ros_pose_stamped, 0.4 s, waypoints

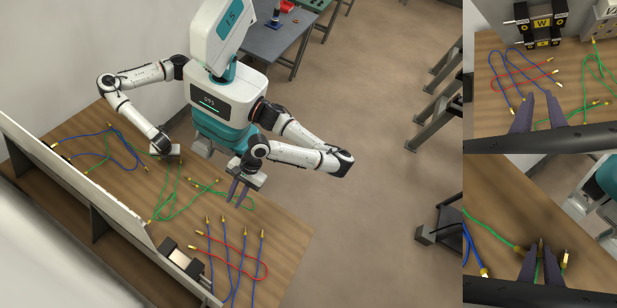R 299 -124 15, -26 -19 -95, -60 80 0, 15. L 400 301 240, 36 0 -93, 0 -100 0, 26. Base. Camera 767 444 1095, -51 -26 -82, -56 83 9
right_pose: {position: {x: 0.2994, y: -0.1242, z: 0.0153}, orientation: {x: 0.310, y: -0.936, z: 0.050, w: 0.157}}
right_gripper: {position: 0.0146}
left_pose: {position: {x: 0.3999, y: 0.3015, z: 0.2397}, orientation: {x: 0.983, y: 0.000, z: 0.184, w: 0.000}}
left_gripper: {position: 0.0261}
base: {forward: 0.0000, left: 0.0000, turn_left: 0.000}

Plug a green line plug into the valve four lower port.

right_pose: {position: {x: 0.3050, y: -0.1240, z: 0.0780}, orientation: {x: 0.258, y: -0.952, z: 0.042, w: 0.161}}
right_gripper: {position: 0.0000}
base: {forward: 0.0001, left: 0.0000, turn_left: 0.000}
